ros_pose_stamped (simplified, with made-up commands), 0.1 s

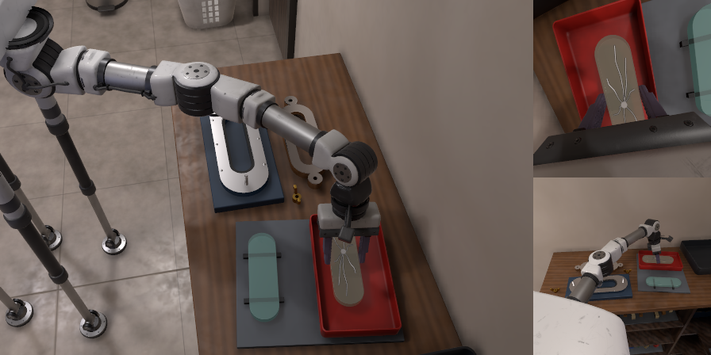R 922 -291 61, 5 -29 -95, -99 -14 -1, 58. Camera 813 -803 990, -6 60 -80, 99 10 1
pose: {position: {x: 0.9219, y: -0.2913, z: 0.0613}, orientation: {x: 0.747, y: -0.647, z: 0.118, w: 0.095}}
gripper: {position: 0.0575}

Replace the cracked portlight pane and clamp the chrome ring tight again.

pose: {position: {x: 0.9208, y: -0.2903, z: 0.0417}, orientation: {x: 0.747, y: -0.648, z: 0.118, w: 0.095}}
gripper: {position: 0.0476}
